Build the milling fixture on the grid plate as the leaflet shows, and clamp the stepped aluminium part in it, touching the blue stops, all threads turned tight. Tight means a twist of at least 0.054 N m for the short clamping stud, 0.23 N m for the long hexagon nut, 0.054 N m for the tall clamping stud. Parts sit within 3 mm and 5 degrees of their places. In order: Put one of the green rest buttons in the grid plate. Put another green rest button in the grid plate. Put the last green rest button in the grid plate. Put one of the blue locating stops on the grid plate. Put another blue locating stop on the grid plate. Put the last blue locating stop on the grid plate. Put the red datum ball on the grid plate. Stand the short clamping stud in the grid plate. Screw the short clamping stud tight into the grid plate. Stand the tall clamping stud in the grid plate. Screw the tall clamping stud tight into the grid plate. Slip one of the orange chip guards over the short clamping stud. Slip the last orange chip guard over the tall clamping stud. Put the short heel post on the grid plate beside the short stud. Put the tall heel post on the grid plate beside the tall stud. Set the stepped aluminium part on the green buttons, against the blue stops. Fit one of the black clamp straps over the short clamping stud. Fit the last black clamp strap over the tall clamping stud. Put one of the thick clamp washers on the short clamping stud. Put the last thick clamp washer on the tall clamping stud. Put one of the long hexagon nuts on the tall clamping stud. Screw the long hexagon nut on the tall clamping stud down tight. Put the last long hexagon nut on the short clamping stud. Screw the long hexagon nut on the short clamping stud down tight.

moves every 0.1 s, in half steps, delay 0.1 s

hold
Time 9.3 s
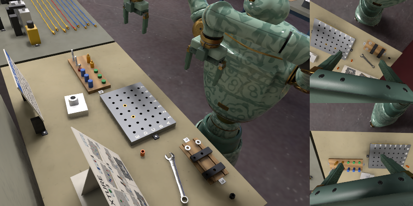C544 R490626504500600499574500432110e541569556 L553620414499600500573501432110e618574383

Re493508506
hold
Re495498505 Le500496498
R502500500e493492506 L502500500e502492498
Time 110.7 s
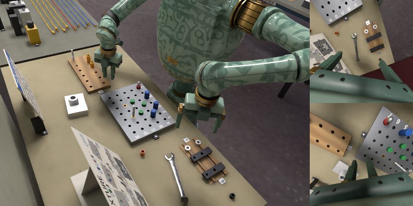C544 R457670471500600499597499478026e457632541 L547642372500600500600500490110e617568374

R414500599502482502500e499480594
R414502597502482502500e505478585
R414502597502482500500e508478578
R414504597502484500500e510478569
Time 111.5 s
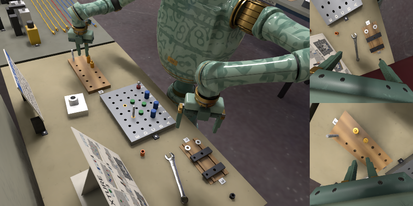C544 R421671511501600499600499501026e461624572 L547642372500600500600500490110e617568374

R422518587502494502500e508496517
R442522567e505502505
R466522542
R485514517
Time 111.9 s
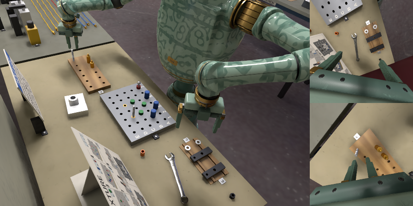C544 R406675529501600500600499505026e462623574 L547642372500600500600500490110e617568374

hold
R500500498
hold
hold
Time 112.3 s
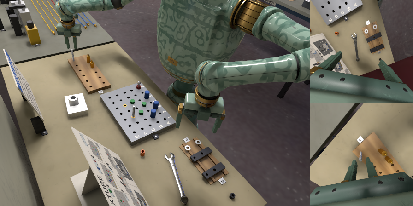C544 R406676529500600500600500504026e462624574 L547642372500600500600500490110e617568374

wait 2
R498516500
R496534499
R498548498
R500552500
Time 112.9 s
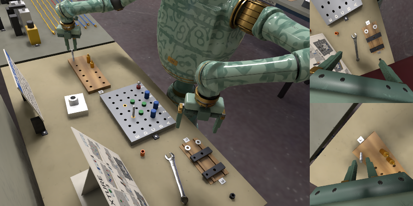C544 R405681529500600500600500504026e463627571 L547642372500600500600500490110e617568374

R502548502
R502540500
R500522500
R500506500
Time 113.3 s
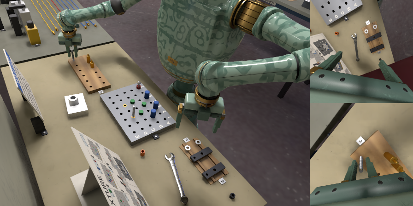C544 R405691529500600500600500504026e465630569 L547642372500600500600500490110e617568374

hold
hold
R500498500500500500474
hold
hold
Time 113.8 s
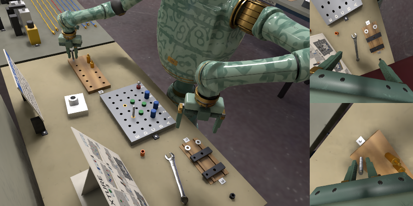C544 R405691529500600500600500504009e465630569 L547642372500600500600500490110e617568374

hold
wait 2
R500486502
R500470500
R504460497e496490509
